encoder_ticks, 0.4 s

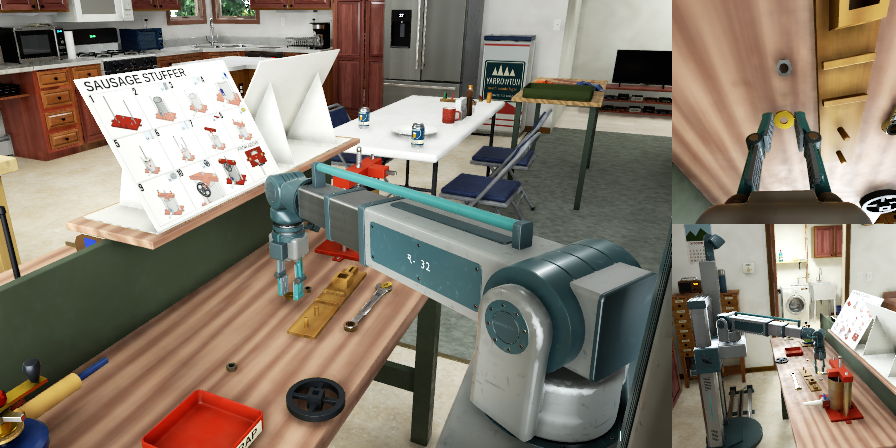R joints 32 86 90 89 0 -86 -117, 591 -338 32, 0 0 -100, -100 9 0, 27. Torso joints 637. Base. Camera 48 573 603, 40 -84 -37, -90 -43 0
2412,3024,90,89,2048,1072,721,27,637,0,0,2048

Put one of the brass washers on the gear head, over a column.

2469,3108,111,110,2049,989,647,22,637,0,0,2048
